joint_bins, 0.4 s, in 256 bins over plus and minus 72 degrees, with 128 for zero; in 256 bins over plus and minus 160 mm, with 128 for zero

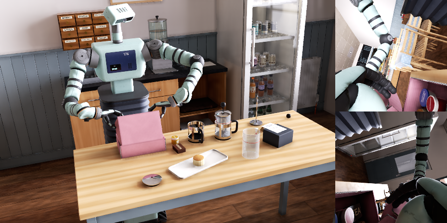R joints 33 25 -12 82 129 -105 -67, 466 -104 161, 22 55 -81, -48 78 40, 46, tips 11 11 104, 18 68 106, 4 71 105. L joints 64 57 -82 86 -33 54 36, 461 104 160, 24 -54 -81, 45 80 -40, 35, tips 12 -17 104, 17 -64 105, 4 -67 105. Torso joints 342. Base. Camera 2155 -265 897, -90 23 -38, 27 96 -6

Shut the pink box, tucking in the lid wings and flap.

121 127 124 136 114 127 118 101 127 129 128 128 125 128 128 125 128 129 127 120 135 117 115 129 79 128 127 129 128 130 128 128 130 128 128 128 128 128
